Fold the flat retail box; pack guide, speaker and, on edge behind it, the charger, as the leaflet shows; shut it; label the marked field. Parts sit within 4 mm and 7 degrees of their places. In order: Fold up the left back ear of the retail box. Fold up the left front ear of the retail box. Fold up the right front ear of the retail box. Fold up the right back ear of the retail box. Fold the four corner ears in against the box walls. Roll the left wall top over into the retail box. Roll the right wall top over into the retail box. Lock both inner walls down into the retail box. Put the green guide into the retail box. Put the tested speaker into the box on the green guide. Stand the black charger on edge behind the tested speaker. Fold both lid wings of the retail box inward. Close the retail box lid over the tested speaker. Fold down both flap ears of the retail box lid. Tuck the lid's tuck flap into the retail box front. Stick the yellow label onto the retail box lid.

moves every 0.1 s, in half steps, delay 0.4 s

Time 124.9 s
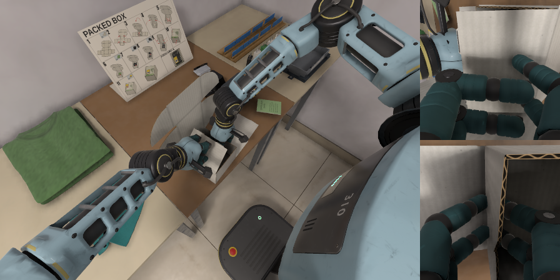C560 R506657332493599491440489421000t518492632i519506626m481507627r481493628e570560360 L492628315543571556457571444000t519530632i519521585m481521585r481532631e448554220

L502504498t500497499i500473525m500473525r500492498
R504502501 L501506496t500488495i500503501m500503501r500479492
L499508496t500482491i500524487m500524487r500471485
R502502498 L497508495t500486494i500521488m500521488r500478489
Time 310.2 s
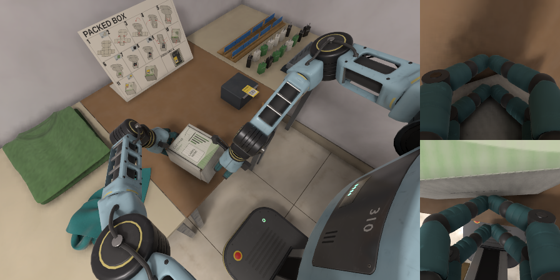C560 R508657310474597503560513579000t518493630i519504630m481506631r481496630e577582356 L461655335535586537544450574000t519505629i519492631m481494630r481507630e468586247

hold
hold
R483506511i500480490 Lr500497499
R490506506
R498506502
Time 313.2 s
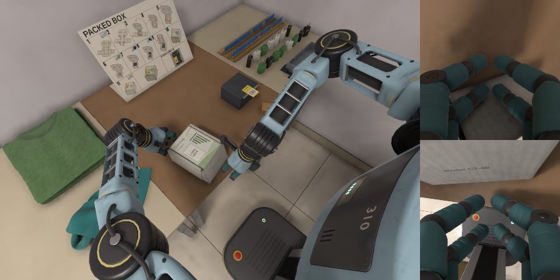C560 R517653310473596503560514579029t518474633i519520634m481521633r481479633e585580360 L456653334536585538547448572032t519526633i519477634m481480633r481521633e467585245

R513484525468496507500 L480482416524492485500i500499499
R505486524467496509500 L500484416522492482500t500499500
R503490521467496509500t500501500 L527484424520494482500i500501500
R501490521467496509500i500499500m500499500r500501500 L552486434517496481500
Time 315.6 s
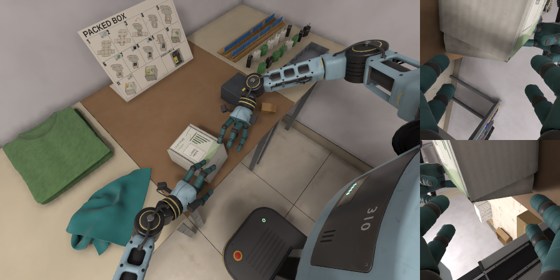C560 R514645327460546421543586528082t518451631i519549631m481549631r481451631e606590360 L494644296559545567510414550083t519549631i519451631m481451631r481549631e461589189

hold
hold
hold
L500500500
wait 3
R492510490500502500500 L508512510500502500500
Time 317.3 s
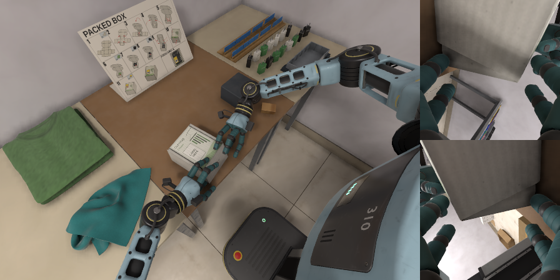C560 R511649322459545421543586527082t518451631i519549631m481549631r481451631e603593359 L496649301560545566510414550083t519549631i519450631m481451631r481549631e460593195

Rt500502500i500498501 Lt500498501
hold
Rt501503501i500498502 Lt500497501
Ri500497502 Li500502502
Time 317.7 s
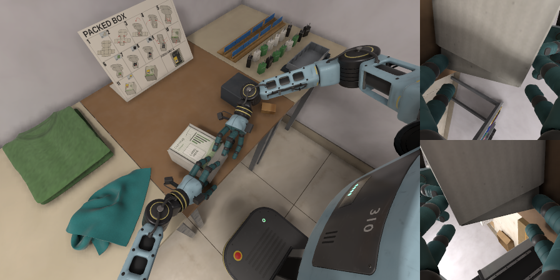C560 R510650322458547422544586528084t518450631i519550630m481549631r481451631e602592359 L497650302559547566511414550084t519551631i519450630m481451631r481549631e460593196

R494504488 L508504510t500496501
R493504484 L510504512i500503502
Rt500504501 L511504513
Ri500496502 L512504511503502497500t500498500i500505502r500498500
R495504485493498496500t500503500i500495502 L512504511500502492500t500496500i500510501m500506500r500492500
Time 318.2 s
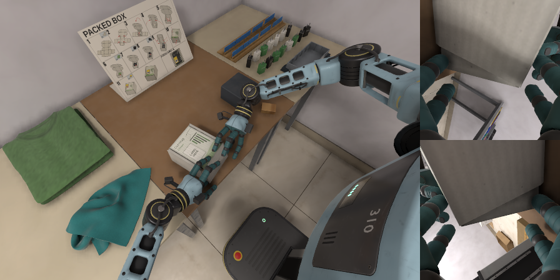C560 R510650322458547423544585528084t519450631i519550631m481549631r481451631e602592359 L497650302558547566511415551084t519550631i519450630m481451631r481549631e460593196

R497504485488498491500i500492502m500496500r500504500 L512502509497502487500t500494500i500513501m500509500r500490500
R500502484486498489500t500506500i500487501m500491500r500510500 L515502507496502483500
R502502482484498488500 L515500505494502482500r500495501
R502500482484498488500 L516500504494502482500t501496501i500511502m500500501r500500501
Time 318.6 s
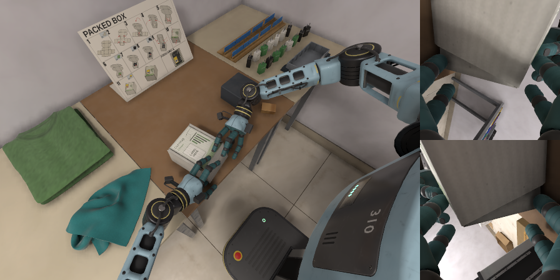C560 R510649321458548423545585529085t519451631i519552630m481549631r481451631e602591360 L497650302558548566511415552085t518550631i519449630m481452632r481547631e460593196

R502500482484498488500t500505501i500488502r500502501 L515500505493502484500t501497501i500509502m500497500r500503500
Rt500504500i500490502m500501500r500498500 L515500505497500487500t501498501i500508502m500495500r500504500
Rt500503500i500492502m500504500r500496500 Li500507502m500495500r500505500
Rt500502500i500493502m500505500r500495500 Lt500498500i500506502
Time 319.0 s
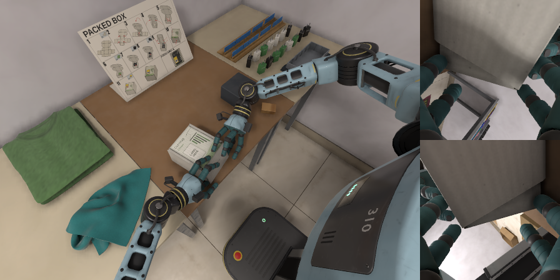C560 R510649321461547421550583525085t518450631i519552630m481542631r481459631e601591360 L497649302562546564506417555085t518550631i519449630m481459632r481540631e460593197

Ri500493502m500505500r500495500 Lm500497500r500503500
Rt500501501i500494502
R499504485m500503500r500497500 Lm500499500
R499506485497500503500i500495502 L513504507504502499500
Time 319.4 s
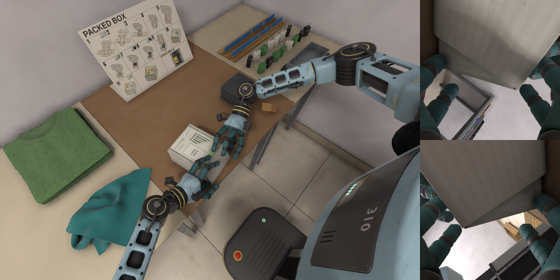C560 R510649321464546419554581522086t518450631i519553629m481544631r481457632e600591360 L498649302564545562502418557087t518551631i519448630m481454632r481544632e460593197

R497506485500500508500t501501500m500502500r500498500 L512506509508502502500
R495508487501500513500t501503500i500491502m500498500r500502500 L510506510511500507500
R494508488503498515500t501507500i500486502m500493500r500507500 L508508512512500509500
R492510492503498515500 L506508512514500509500i500507502
R490510492505498515500i500486502 L503510513514502509500m500499500r500501500
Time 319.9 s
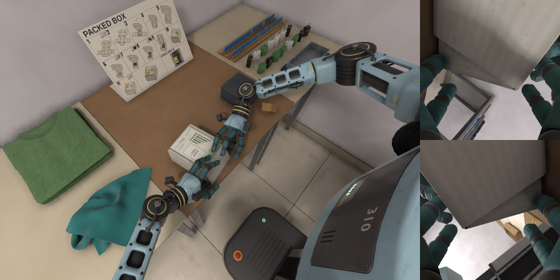C560 R510649321463547420553582523088t518449631i519553629m481548631r481453632e600591360 L498649302563546562504418557087t518551631i519447630m481453632r481546632e460593197

R490510492503500515500t500504501i500489502m500499500r500501500 L503510513514502509500t501499501i500506502
R490510492503500515500t500503501i500491502m500502500r500498500 L503510513512502509500r500502500
R490510492501498515500i500492502m500504500r500496500 L503508513513502507500r500501500
R490510492501498515500t500503500i500493502m500504500 L503508515513502507500t500495500i500509502m500504500r500496500
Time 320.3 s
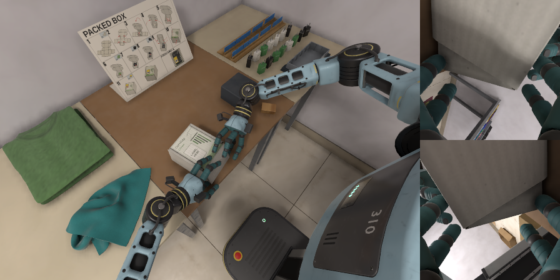C560 R510649321460548422546584528086t519450631i519553629m481542631r481459632e601591359 L498649302560547565510416553087t518551631i519448629m481453632r481546632e460593197

R490508492501496513500t500502500i500494502r500497500 L503508515513502505500t500493500i500512502m500508500r500492500
R490508492501498513500m500503500r500497500 L505508513511502505500
Ri500495502 L505506513510502502500t500492501i500513502m500506500r500494500
hold
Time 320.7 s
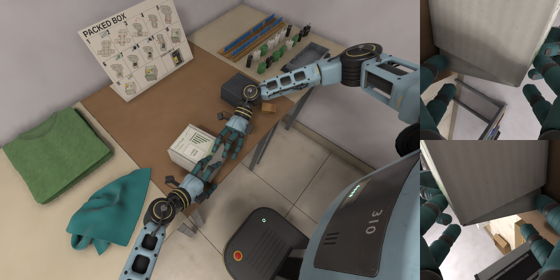C560 R509650321456549424541586531085t519450631i519551629m481544631r481456632e603592359 L497650302556549567516414549086t519551631i519449629m481453632r481546632e460593196

Lt499494501i500511502m500500499r500499500
Lt499495500i500509502m500497499r500503499
Lt500496500i500508502m500495500r500504500
Lt500497500i500506502m500495500r500505500
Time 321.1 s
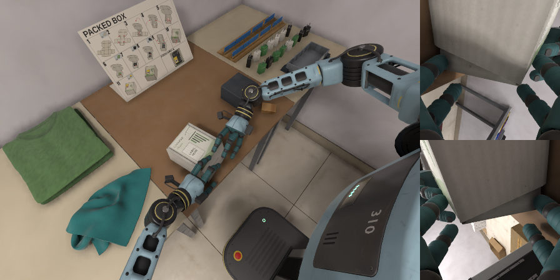C560 R509650322454549426538586534085t519450631i519551629m481547632r481454632e604592359 L497650303555549568518414547084t519550631i519450629m481460632r481539632e460593196

R494506490490496498500i500496502 L508504512504502493500m500496500r500504500
R494504490487494493500 L510502512499500487500t500498501i500505502m500497500r500504500e501508513
R496502491484494488500 L510502510496500483500
R498500489484494488500 L514500509494500480500m500498500
R500500490483496486500 L517500508494500480500
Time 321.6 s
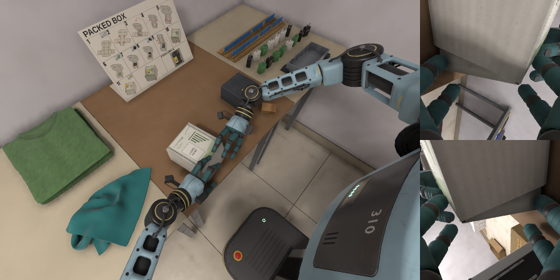C560 R509650322454549426538586534085t519450631i519551629m481547632r481454632e604592359 L497650303555549568518414547084t519550631i519450629m481457632r481542632e460593196

R503500488483496486500r500499499 L519498508493500478500t500497500
R503500488483496486500 L517498506493498478500
R503500488485496486500 L517498508493498478500
R500500490488498489500
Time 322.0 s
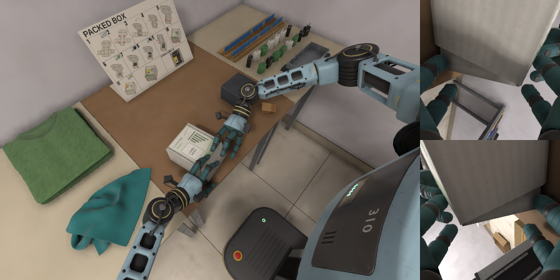C560 R508650322460548422544585530086t519450631i519552629m481547632r481454632e600592359 L496650303557548567511415552086t519551631i519449629m481454632r481545632e460592197

R500502490491498494500
L513502507
hold
hold
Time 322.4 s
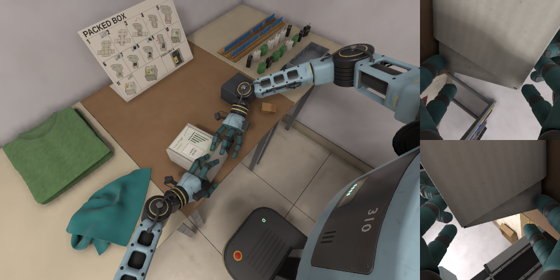C560 R509649322465547419550583525087t519450631i519553629m481547632r481453631e598592359 L497649303561546565503417556087t518551631i519448629m481453631r481545632e459593198

R507500497 L508498500i500506502
R511498507494498501500 L504496491503498495500
R512494511 L497490485m500499500r500501500
R510492510 L490486481504500501500
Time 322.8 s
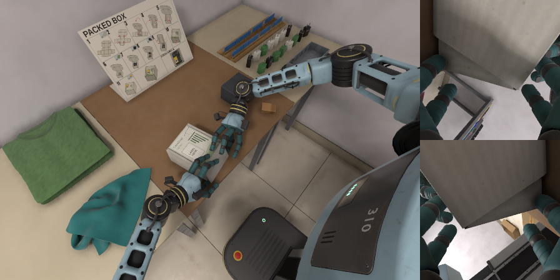C560 R509649322466546418553582524087t519450631i519553629m481547632r481453631e597592359 L497649303561546564501418557087t518551631i519448629m481453631r481545632e460593198

R507494506m500501500 L480486489506502512500i500502501r500503500
Rt499500500i500500501m500502499r500498500 L473492502507502522500i500499500m500498499
Rt500499500i500501500 L469496511508502528500
R502500500m500501500 L465498517509502531500i500499500m500499500
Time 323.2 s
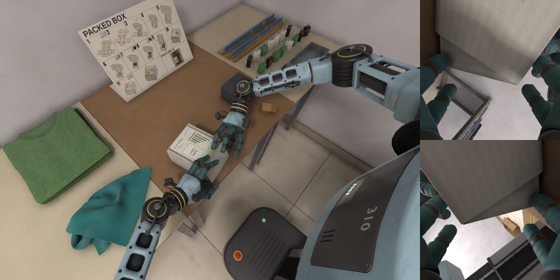C560 R511648324467544417552582523081t519451631i519549631m481547632r481453631e598592359 L497648301562544565500417556081t519549631i519452631m481453632r481546632e460592195

L459504526513502534500
L455510535517500535500
R501500496 L470516534514500528500
R499502494 L490516526511500517500
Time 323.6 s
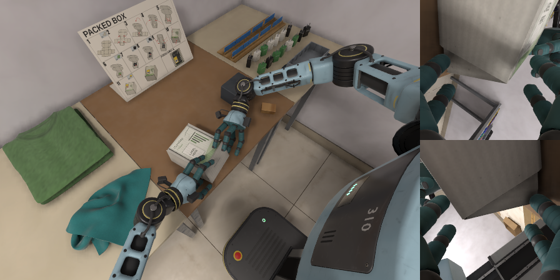C560 R511648324467544416552582523082t519451631i519549631m481549631r481451631e598592359 L491647302555550566513416553081t519549631i519451631m481451631r481548632e459590195

R498504491 L504514517
R497504487 L509510514
R495506485 L510508512
R493506484 L511508513r500500499
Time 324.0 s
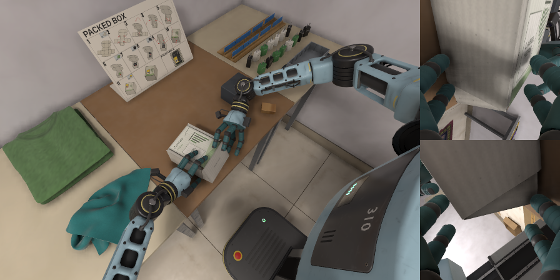C560 R511648324467544416552582523082t519451631i519549631m481549631r481451631e598592359 L485649308548553570527415546082t519549631i519451631m481451631r481548632e459590198

R491506484t500501500i500498501
R491506486500500502500i500496501 L510506510
R490506488501500506500i500494502 Lt500499500r500499500
R492508490504500511500 Li500502501m500503501
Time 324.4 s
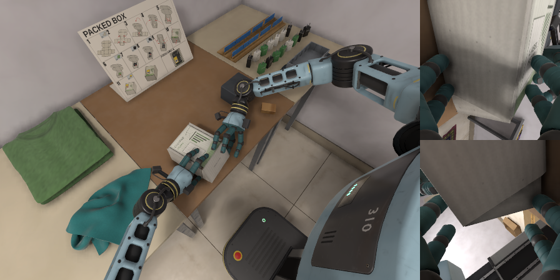C560 R510648322467544417552582523085t519450631i519551630m481549631r481451631e597592359 L485650310546553571529415544083t519549631i519450631m481450631r481550631e459592200

R492508492505500515500i500491503 Li500503501m500504501r500498501
R489510493506500518500t500502501i500490503 Lm500505501
R489510493504498517500t499503501i500489503 Lt500498501
R487510493504498519500i500489503 Li500504501m500506501
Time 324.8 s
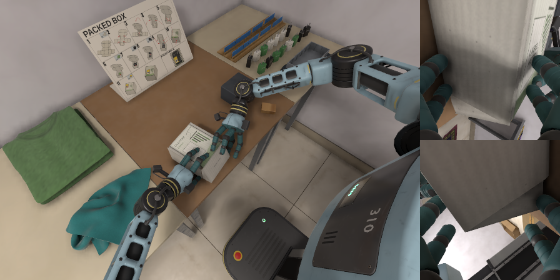C560 R510649322466546418551582525088t519450631i519555629m481549631r481451631e597592359 L486650310546554570530416545085t519550631i519449631m481448630r481550630e459591201

R487510493504498519500i500489503 Lr500497501
R485510493504498519500i500489503 Lt500497501m500507502
R485510493504498519500t500504500i500489503
R483510492504498519500i500489503 Lt500497500i500505501r500496500
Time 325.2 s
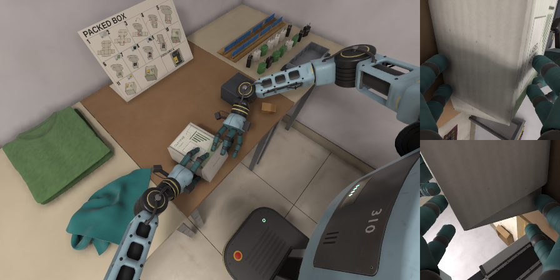C560 R509649322463548421545584530086t518450631i519552630m481549631r481451631e599592359 L486650310546554570530416545085t519550631i519449631m481448630r481550631e459591201

R483510492504498519500i500489503 Li500506502m500509502
R483510492502496517500t501504500i500489503 Lt500497500i500507502
Ri500488503 Lm500510502
Rt501505500 Lt500497500i500508501
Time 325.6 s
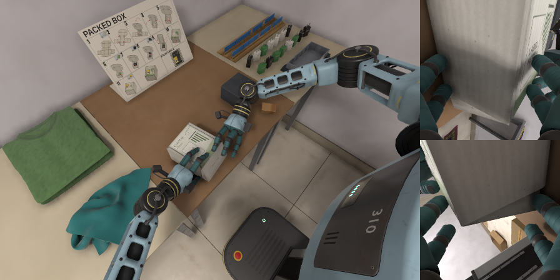C560 R509650323459549423539586534084t518450631i519550631m481549631r481451631e601592359 L485650310545554571530416545085t519550631i519448631m481448631r481550631e458591201

Li500509501m500510501
Lt499496500i500509502m500511501r500495501
Rt500505501 Li500509502
R486506489494498507500i500488503 Li500510502
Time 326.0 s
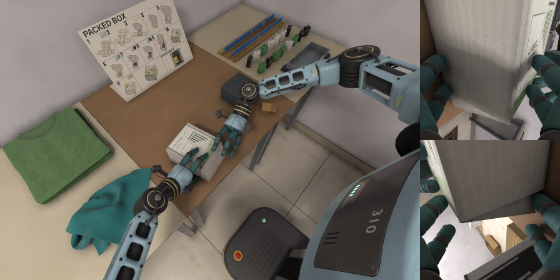C560 R508650323457550425535586537083t519450631i519550631m481549631r481451631e602593359 L485650310545555570530416546085t519550631i519449631m481449631r481550631e458591201

R488504489489498502500 Lm500512502
R488504489487498495500t499506501e478506497 Lt500496501i500511502
R490502488484498488500 Lm500512501r500494501
R493502486483498486500i500487502 Lt500495501i500511502m500513501
R495500485481498485500 Li500511502
R500500484481498483500i500486502 Li500511501r500493501
R500498484481498483500t501505500 Li500511501
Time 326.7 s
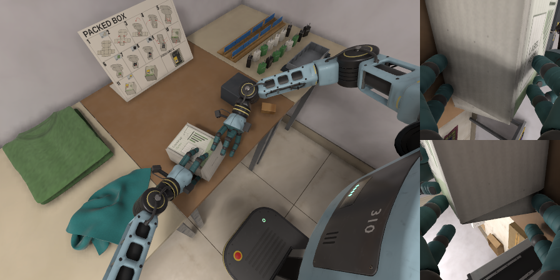C560 R508650324459550424539585534083t518451631i519550631m481549631r481451631e600592359 L485650310545555570530416546085t518550631i519449631m481450631r481551631e458591201

R499498485481500483500i500485502 Lt500493501i500511501m500513501r500492501
R499500487486500489500t502505500i500484501 Lr500492500
Ri500482501 Lr500491500
Lm500514501
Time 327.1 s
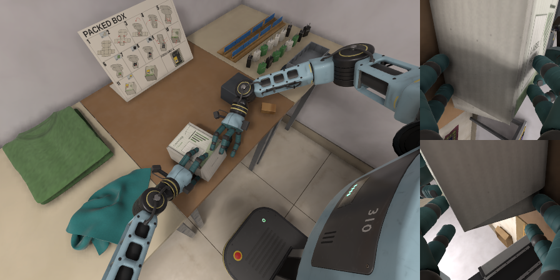C560 R508649323464547420548583528085t517451631i519552632m481549631r481451631e598592359 L485650310545555570531416545084t518551631i519451631m481450631r481551631e458591201

R498502489494500499500i500481501 Lt500493500
Lm500515502r500491501
R498500491i500480501 L513504505t501492500i500510500
R503498497t502506501 L508500500r500490501
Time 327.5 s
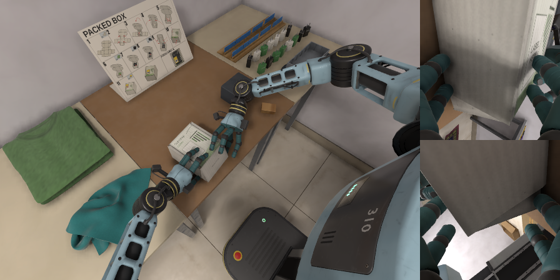C560 R509649323466546418552582524085t518450631i519552631m481549631r481451631e596592359 L485650310546555570531416545083t518550631i519451632m481449630r481550631e458591201

R510494502i500479500 L503494495m500516502
R519486508t501507501 L495488487
R524482514i500481500 L487482483t500493501i500507500
R518484510t500505501i500487500 L489486485i500504500
Rt499500500i500498500 Lt500500501i500495500m500507500r500498501
Rt499496500i500512500 Lt499505500i500492500m500497500r500505500
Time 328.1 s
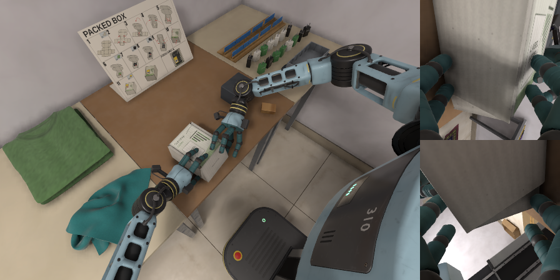C560 R510648323466545417552582523075t520452631i519544632m481549631r481451631e598591359 L484650309546554570530416545075t519547631i519456631m481453632r481547631e459591200

Rt499495499i500516499 Lt499506500i500492500m500489499r500507500
Lt500505499m500488499r500506499
R502500500t500504499i500496499m500496499r500506500 L501498496t500497499i500504499m500502498r500497499
R503496513506508508500t500505500i500495500m500496500 L493492484500510500500t500496499i500504499m500502499r500497499
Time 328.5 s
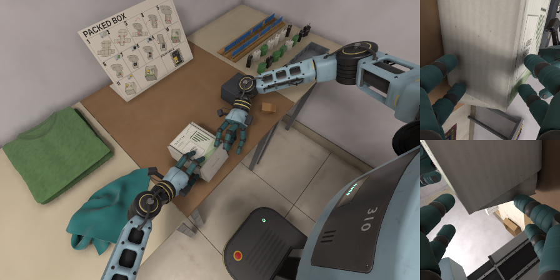C560 R512646325466544417552582523064t519455632i519535632m481549631r481451631e600591360 L483648308547553571529415544072t519544632i519456631m481463632r481543632e459591197

R504492530515516516500t500506500m500495500 L486488472500518500500t500495500i500504500m500503500r500496500
R505490542522516521500t500506500i500495500m500495500r500506500 L480484463500516500500t500494500i500506500m500505500r500495500e499488485
R502490546524508522500t500505500i500495500m500495500r500506500 L480482461t500494500r500495500
R500490547524502522500t500505500i500495500m500495500 L477484466t500495500i500505500r500495500
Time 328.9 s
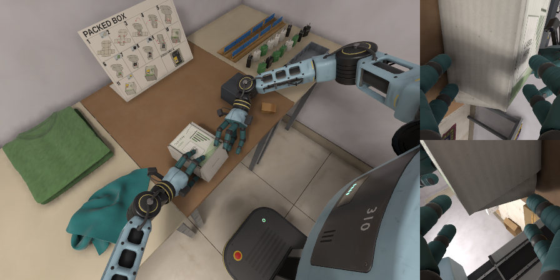C560 R512646325466544417552582522072t519455631i519543631m481547631r481454631e600591360 L483648308547553571529415544076t519546631i519454631m481457631r481545631e459591197

R496492546522500519500t500505500i500495500m500495500r500505500 L475488476500502502500t500495500i500505500m500505500r500495500
R490494545521500517500t500505500i500495500m500495500r500505500 L474494490t500495500i500505500m500505500r500495500
R485496540517500514500t500505500i500495500m500495500r500505500 L475496501t500495500i500505500m500505500r500495500
R482498533512500509500t500505500i500495500m500495500r500505500 L482500508498500502500t500495500i500505500m500505500r500495500
